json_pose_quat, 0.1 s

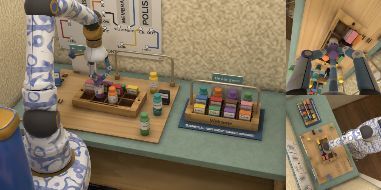R 493 -9 155, 0 1 -100, 100 -5 0, 22, tips 0 -19 146, 16 10 146, -16 9 146. Base. Camera -830 -599 1091, 78 24 -58, 27 -96 -3
{"arm": {"position": [0.493, -0.009, 0.155], "rotation": [0.003, -0.725, -0.689, -0.001], "gripper": 0.022, "thumb": [0.000, -0.019, 0.146], "index": [0.016, 0.010, 0.146], "middle": [-0.016, 0.009, 0.146]}, "base": [0.000, 0.000, 0.000]}

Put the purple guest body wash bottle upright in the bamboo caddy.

{"arm": {"position": [0.492, -0.008, 0.137], "rotation": [0.002, -0.725, -0.689, 0.003], "gripper": 0.007, "thumb": [0.000, -0.005, 0.139], "index": [-0.002, -0.001, 0.134], "middle": [0.003, -0.002, 0.135]}}
